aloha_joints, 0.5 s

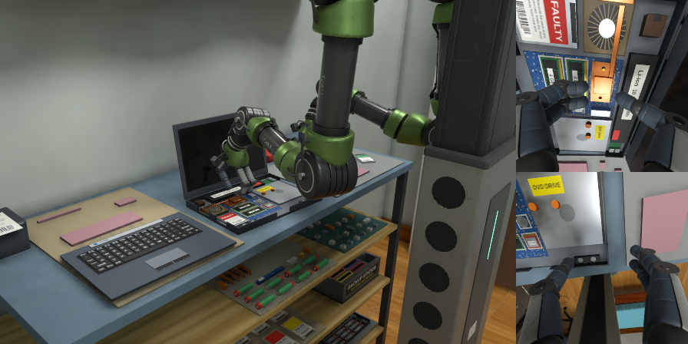R joints -8 -14 121 39 -96 110, 369 -115 937, 0 -1 -100, -8 -100 1, 84, tips 0 -52 151, 12 49 152, -12 49 152. L joints -22 -3 103 -13 -61 -161, 487 80 889, 0 0 -100, 100 -8 0, 34, tips 0 26 129, 12 -25 131, -12 -25 131. Torso joints 727. Base. Camera -412 984 1441, 62 -70 -36, -74 -67 2
[-0.382, -0.055, 1.792, -0.219, -1.070, -2.802, 0.27, 0.000, 0.026, 0.129, 0.012, -0.025, 0.131, -0.012, -0.025, 0.131, -0.133, -0.243, 2.113, 0.676, -1.670, 1.919, 0.66, 0.000, -0.052, 0.151, 0.012, 0.049, 0.152, -0.012, 0.049, 0.152, 0.727, 0.000, 0.000, 0.000]

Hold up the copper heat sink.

[-0.384, -0.055, 1.788, -0.221, -1.066, -2.799, 0.27, 0.000, 0.026, 0.129, 0.012, -0.025, 0.131, -0.012, -0.025, 0.130, -0.133, -0.244, 2.113, 0.675, -1.670, 1.919, 1.00, 0.000, -0.071, 0.145, 0.012, 0.070, 0.146, -0.012, 0.070, 0.146, 0.727, 0.000, 0.000, 0.000]
